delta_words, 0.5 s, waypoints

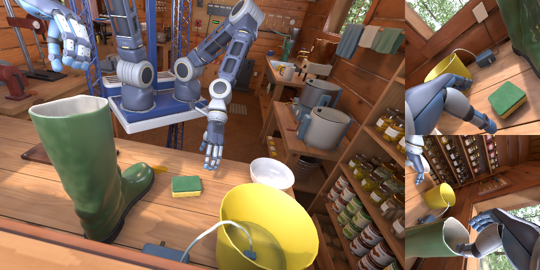R -223 109 354, 10 90 -42, 90 -26 -34, 45, tips 13 11 104, 18 68 105, 3 68 105, -10 69 102. L 49 399 484, -22 97 -14, -16 10 98, 81, tips 13 10 103, 18 -89 104, 3 -90 105, -11 -90 102. Camera 526, 6 55 83, 99 -10 0

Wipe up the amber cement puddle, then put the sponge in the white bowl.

R right 47 down 12 near 37 tipnear 4 ccw 8 tipleft 6 open 1t500500500i500500500m500500500r500500500 L left 28 down 48 near 18 tipnear 7 cw 1 tipleft 12t500500500i500500500m500500500
